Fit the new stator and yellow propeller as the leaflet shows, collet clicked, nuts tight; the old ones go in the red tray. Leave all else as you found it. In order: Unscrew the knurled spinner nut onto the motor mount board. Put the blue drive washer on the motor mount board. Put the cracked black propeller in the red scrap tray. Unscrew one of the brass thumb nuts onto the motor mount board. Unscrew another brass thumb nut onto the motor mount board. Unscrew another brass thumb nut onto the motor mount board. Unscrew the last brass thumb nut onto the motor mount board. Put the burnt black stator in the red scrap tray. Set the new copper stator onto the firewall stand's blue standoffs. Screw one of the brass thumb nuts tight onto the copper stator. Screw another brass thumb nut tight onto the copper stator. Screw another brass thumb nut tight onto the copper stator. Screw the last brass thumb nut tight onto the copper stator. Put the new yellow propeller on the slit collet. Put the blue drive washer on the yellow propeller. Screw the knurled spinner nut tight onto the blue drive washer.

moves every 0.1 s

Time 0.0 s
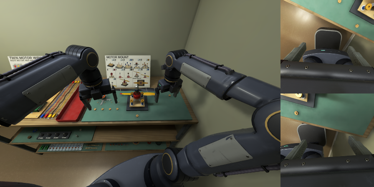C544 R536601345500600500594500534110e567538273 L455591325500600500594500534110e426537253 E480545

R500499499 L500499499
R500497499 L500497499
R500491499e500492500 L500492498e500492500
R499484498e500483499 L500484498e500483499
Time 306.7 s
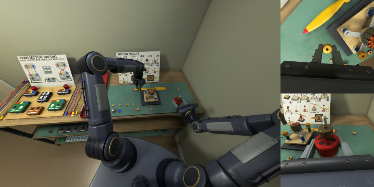C551 R568648354474526593596500527057e609563275 L497655388500600500583500445023e451560336 E520552

L523475487500444500500e518485489
L527479485500444500500
L529484484500445500500
L532487483500444499500
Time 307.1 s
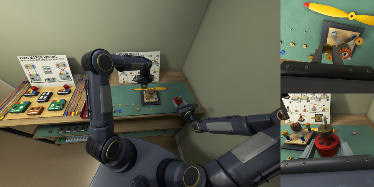C551 R568649354474526593596500527057e609564275 L509647381500600500596500527023e460554330 E520552

L533491482500444499500
L532494483500445500500
L532496483500444500500
L532498483500445499500
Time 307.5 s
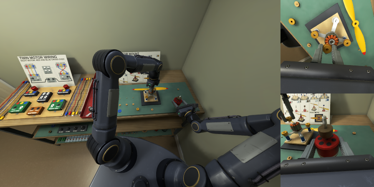C551 R568649354474526593596500527057e609564275 L524645374500600500543500590023e472551325 E520552

L528501485500452499500e524501492
L523503487500460500500e521502495
L514507492500475500500
L507510495501488500500
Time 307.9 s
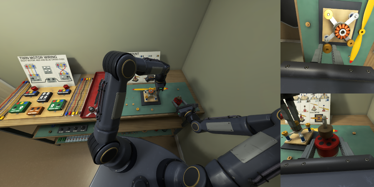C551 R568649354474526593596500527057e609564275 L532647370500600500496500600023e482551322 E520552

L502507498500496500500
hold
L499499499
hold
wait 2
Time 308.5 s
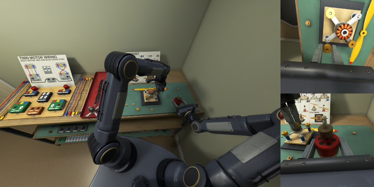C551 R568649354474526593596500527057e609564275 L533649369500600500493500600023e483551323 E520552

hold
L498500499
hold
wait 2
L499506499
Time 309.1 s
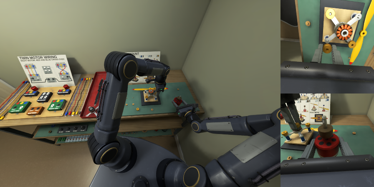C551 R568649354474526593596500527057e609564275 L533649369500600500493500600023e483551323 E520552

L499514500
L498518500
L498516499
L499512499
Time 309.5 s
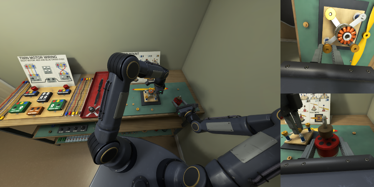C551 R568649354474526593596500527057e609564275 L533655369500600500493500600023e485554325 E520552

L500508499
L499503499
hold
hold
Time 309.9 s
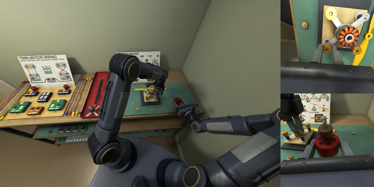C551 R568649354474526593596500527057e609564275 L533658369500600500493500600023e485555325 E520552

L499500499500524500500
L499500499500549500500
L499500499500559500500
L499500499500559500500
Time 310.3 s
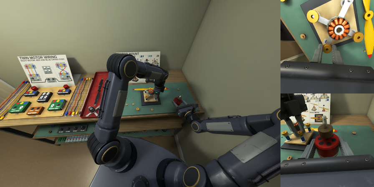C551 R568649354474526593596500527057e609564275 L533658369500600500549500587023e482556328 E520552

L499500499500559500500e484509514
L498500499500559500500
L498500499500558500500
L498500499500559500500
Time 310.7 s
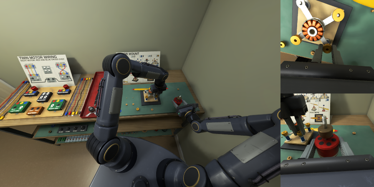C551 R568649354474526593596500527057e609564275 L533658369500600500599500515023e475559333 E520552

L498500499500558500500
L498500499500558500500
L498500499500559500500
L498500499500559500500e488512512
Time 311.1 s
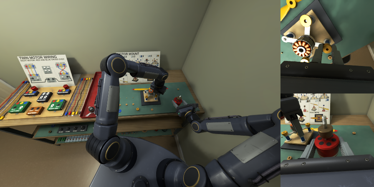C551 R568649354474526593596500527057e609564275 L533658369500600500574500433023e470562337 E520552

L498500499500559500500
L498500499500557500500
L498500499500559500500
L498500499500558500500e491514511
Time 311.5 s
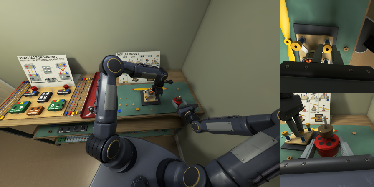C551 R568649354474526593596500527057e609564275 L533658369500600500494500400023e466567342 E520552

L498500499500559500500
L498500500500558500500
L498500500501559500500
L498500500501558500500e493514508
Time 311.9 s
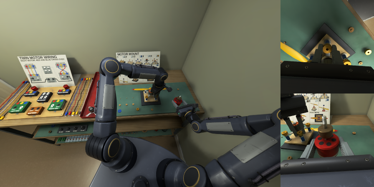C551 R568649354474526593596500527057e609564275 L533658369500600500418500443023e462572346 E520552

L498500500500558500500
L498500500500558500500
L498500500501558500500
L498500500501554500500e496513507
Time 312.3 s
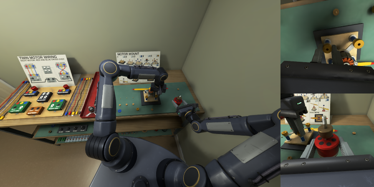C551 R568648354474526593596500527057e609563275 L533658369500600500404500529023e460577348 E520552

L498500500500533500500
L498500500500512500500
hold
hold
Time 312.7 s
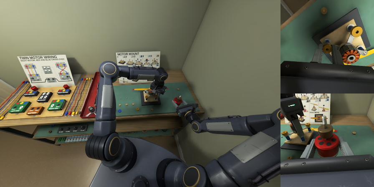C551 R568649354474526593596500527057e609564275 L533658369500600500417500556023e459580350 E520552

L498500500500499500510
L498500500500499500509
hold
hold
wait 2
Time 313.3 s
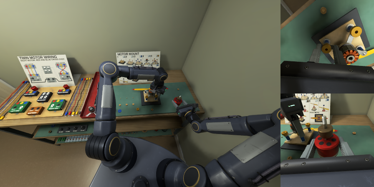C551 R568649354474526593596500527057e609564275 L532659370500600500417500556032e459580350 E520552

L500499498500496500500
L500499499500475500500
L500499499500453500500
L500499499500444500500e506490495
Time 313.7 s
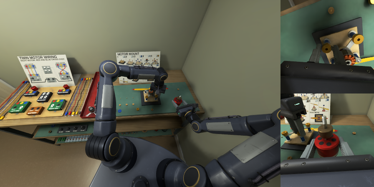C551 R568649354474526593596500527057e609564275 L533659370500600500405500532032e460577348 E520552

L499499498500441500500
L500499499500441500500
L500499499500442500500e507491494
L499499499501442500500
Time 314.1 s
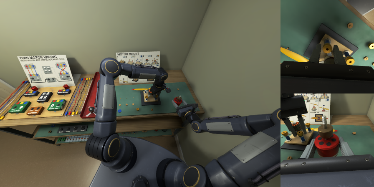C551 R568649354474526593596500527057e609564275 L533658370500600500422500438032e463572346 E520552

L499500499500441500500
L500499499500442500500
L499499499500441500500e508491494
L499499499500441500500
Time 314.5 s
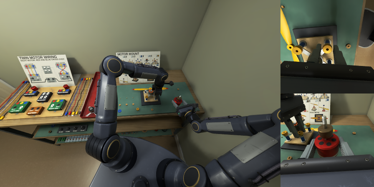C551 R568649354474526593596500527057e609564275 L533659369500600500501500400032e466567342 E520552

L499499499500442500500
L499499499500442500500
L499499499500442499500
L499499499500441499500
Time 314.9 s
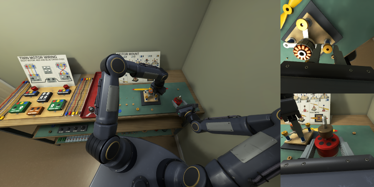C551 R568649354474526593596500527057e609564275 L532659369500600500571500430032e471562338 E520552

L499499499500442500500e510494492
L500499499500441500500
L499499500500442500500
L499499499500442500500
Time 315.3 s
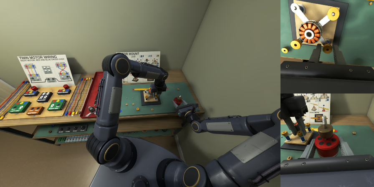C551 R568649354474526593596500527057e609564275 L532658369500600500597500523032e476559333 E520552

L499499499500442500500
L499499499500442500500e512495491
L499499499500442500500
L499500499500443500500
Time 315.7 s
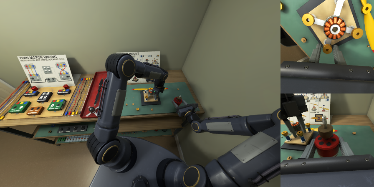C551 R568649354474526593596500527057e609564275 L532658369500600500542501591032e482556328 E520552

L500500499501447500469
L500499499501466500500
L499499499
hold
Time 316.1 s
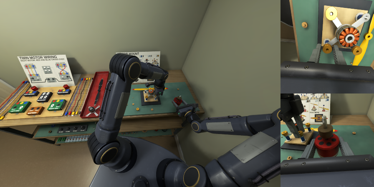C551 R568649354474526593596500527057e609564275 L533658369500600500492500600029e486555325 E520552

hold
hold
L499499499500504500500
L499499499500525500500
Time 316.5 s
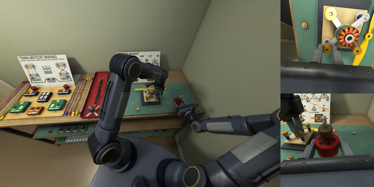C551 R568649354474526593596500527057e609564275 L533658369500600500494500600023e485555325 E520552

L499499499500547500500e486506513
L499499499500557500500
L499499499500558500500
L499499499499559500500
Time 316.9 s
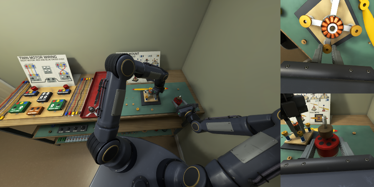C551 R568649354474526593596500527057e609564275 L533658369500600501568500574023e479557330 E520552

L499499499499558500500
L499499499500559500500
L498499499500559500500
L498499499500559500500e487511513
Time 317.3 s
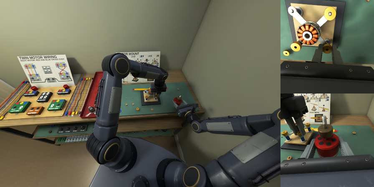C551 R568649354474526593596500527057e609564275 L533658369500600500600500505023e474560334 E520552

L498499499500559501500
L498499499500559501500
L498499499500559500500
L498499499500558500500
